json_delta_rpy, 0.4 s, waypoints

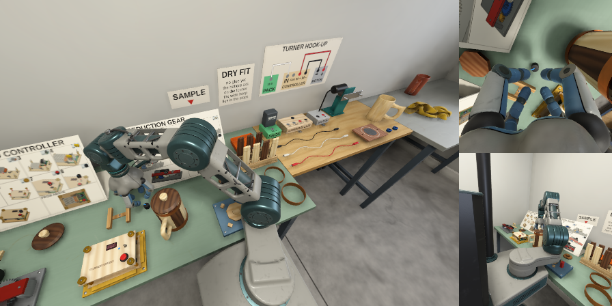R 471 339 97, 0 0 -100, -97 24 0, 35, tips 0 -27 157, 27 0 158, 0 27 157, -27 0 157. Base. Camera 15 133 697, 65 -26 -71, -37 -93 0

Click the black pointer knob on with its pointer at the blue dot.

{"arm": {"position": {"x": 2.8, "y": -1.2, "z": -73.2}, "thumb": {"thumb_x": 0.0, "thumb_y": -0.1, "thumb_z": 0.0}, "index": {"index_x": 0.1, "index_y": 0.0, "index_z": 0.0}, "middle": {"middle_x": 0.0, "middle_y": 0.1, "middle_z": 0.0}, "ring": {"ring_x": -0.1, "ring_y": 0.0, "ring_z": 0.0}}, "base": {"forward": 0.2, "left": 0.0, "turn_left": 0.0}}
